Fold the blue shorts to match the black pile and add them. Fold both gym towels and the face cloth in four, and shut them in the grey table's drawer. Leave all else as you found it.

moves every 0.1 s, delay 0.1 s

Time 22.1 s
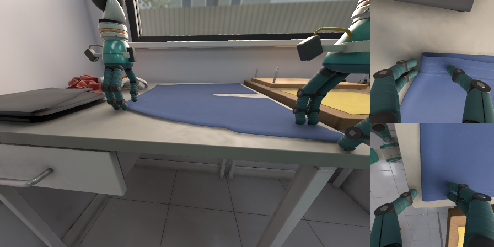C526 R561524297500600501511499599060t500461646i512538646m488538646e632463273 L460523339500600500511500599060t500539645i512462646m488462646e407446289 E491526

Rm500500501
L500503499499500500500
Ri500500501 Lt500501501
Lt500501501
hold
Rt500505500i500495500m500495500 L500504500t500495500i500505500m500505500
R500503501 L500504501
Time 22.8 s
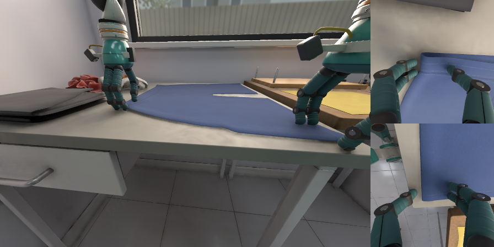C526 R561524297500600501511499599060t500461646i512538647m488538647e632463273 L460523339500600501511499599060t500539646i512462646m488462646e407446289 E491526

R500503502t500505500i500495500 L501504502t500495500
R501503502t500505500i500495500m500495500 L501503502t500495500i500505500m500505500
R501503502t500505500i500495500m500495500 L500504502t500495500i500505500m500505500
R500503503t500505500i500495500 L500504502t500495500i500505500m500505500
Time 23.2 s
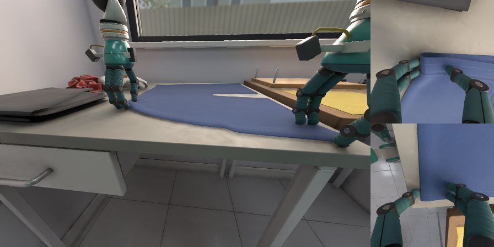C526 R561524297500600501511499599051t500466646i512534646m488534646e632463273 L460523340500600501511499599051t500535645i512467646m488467646e408446289 E491526

R500503503t500505500i500495500m500496500 L500504502t500495500i500505500m500505500
R501503502t500505500m500496501 L500504502t500495500i500505500m500505500
R501502502t500506500i500496501m500496501 L501504502i500505500m500505500
R501503503t500506500i500496501m500496501 L501504502t500496500i500505500m500505500
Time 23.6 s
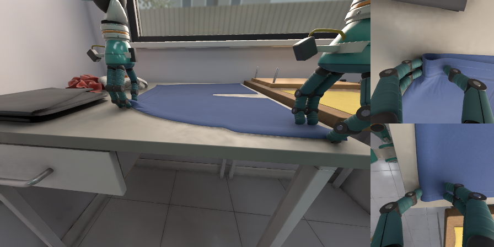C526 R561524299500600501511499599041t500472646i512530646m488530646e632464273 L460523341500600501511499599041t500530645i512473647m488472647e408447290 E491526

R501503503t500506500i500496500m500495500 L500504502t500496500i500505500m500505500
R501503502t500506500i500495500m500495500 L500504502t500496500i500505500m500505500
R500503502t500506500i500495500m500495500 L500504502t500496501i500505500m500505500
R501503503t500506499 L500504502t500496501i500505500m500505500
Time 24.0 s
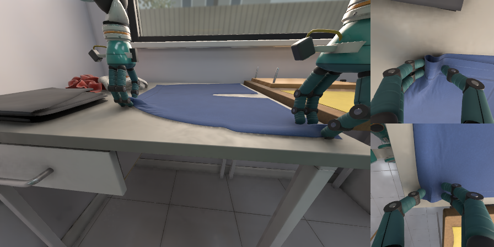C526 R562524300500600501511499599030t500479646i512525646m488525646e632464273 L461523343500600501511499599032t500526645i512478647m488477647e409447290 E491526

R501503503t500506499i500496500m500496500 L500504502i500505500m500505500
R501503502t500506500i500496501m500496501 L500504502t500496500i500505500m500505500
R501503502i500496500 L500504502t500496500i500505500m500506500
R501503503t500504500i500496500m500496500 L500504502t500496500i500505500m500506500
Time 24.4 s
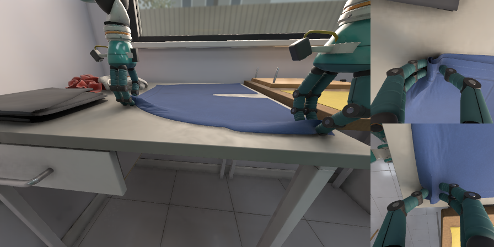C526 R562524301500600501511499599019t500485645i512521646m488520646e632465274 L461523344500600501511499599022t500522645i512483647m488482647e410448291 E491526

R501503503t500505500i500495500m500496500 L500504502t500496501i500505500m500506500
R501503503t500506500m500496501 L500504502t500496501i500505500m500506500
R501503502i500496501m500497501 L500504502t500496501i500505500m500506500
Rt500506500i500496501m500496501 L500504501t500496500i500506500m500507499
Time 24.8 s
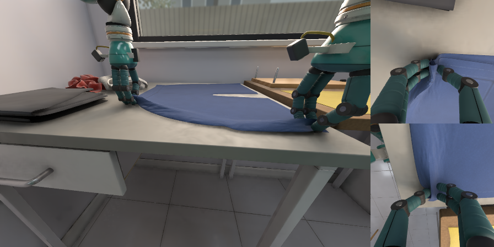C526 R562524302500600501511499599009t500489646i512516646m488515646e631465274 L461523345500600501511499599012t500517645i512488647m488487647e411448291 E491526

Rt500506499i500496500m500496500 Lt500495500i500506500m500507499
Rt500507499i500495500m500495500 Lt500499500i500506499m500508499
Rt500502499i500494500m500494500 L500504499t500501500i500507499
R501503500t500503498i500498499m500498499 Li500508499m500508499
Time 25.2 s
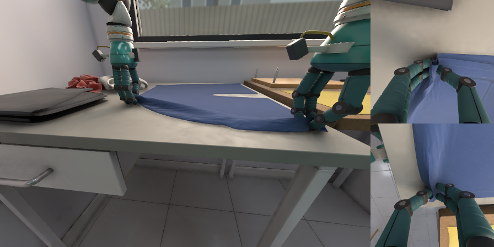C526 R562524303500600501511499599003t500493647i512514647m488513647e631465274 L461523346500600501511499599006t500515646i512493648m488491648e411448291 E491526

Rt500516492i500488495m500488495 Lt500493497i500507497m500508496
Rt500527484i500479490m500480490 Lt500480491i500515491m500516491
Rt500532478i500474487m500474487 L500503500t500469484i500523486m500524486
R500502499 Lt500468482i500524485m500526485
Lm500525485
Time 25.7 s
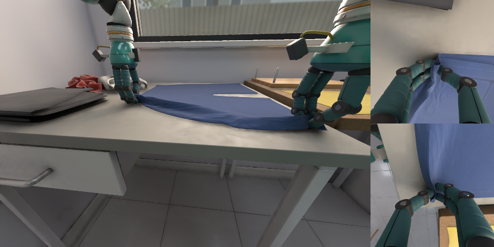C526 R562524303500600501511499599000t500496645i512512647m488512646e631465274 L461523345500600500511500599002t500514645i512495647m488495647e411448291 E491526

Rt500530479
hold
R501501500
R501497501 L499500500
R501491502 L499497500
R501484505 L499494501
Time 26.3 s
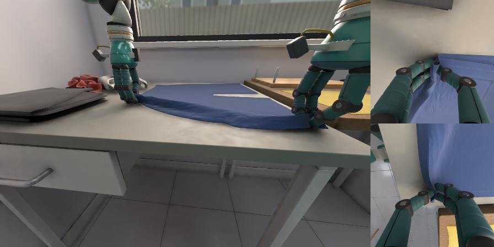C526 R562523303500600500511500599000t500496645i512512646m488511646e631465274 L461523345500600500511500599002t500514645i512495647m488495647e411448291 E491526

R501479507 L500490502
R501474509 L500487503
R501470512 L500486503
R501469514 L500486504
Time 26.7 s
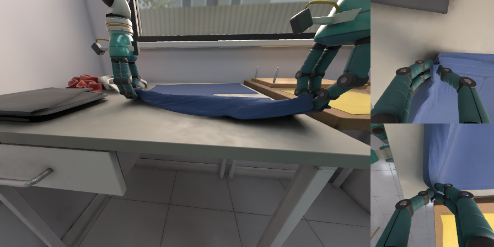C526 R562513307500600500511500599000t500496645i512511646m488511646e630462275 L461518346500600500511500599002t500514645i512495647m488495647e412446291 E491526

R502469515 L501486505
R502471516 L501487505
R502472518 L501487505
R502473519 L500487505
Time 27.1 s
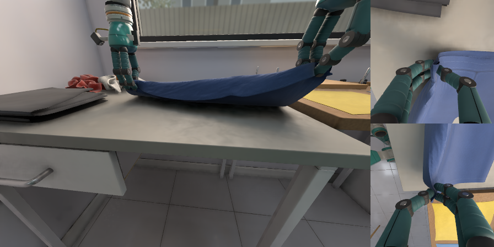C526 R563500313500600500511500599000t500497645i512511646m488511646e628460279 L461513348500600500511500599002t500514645i512495647m488495647e413444291 E491526

R503474521 L500488506
R503475522 L501489508
R503476523 L501489508
R503477524 L501489508
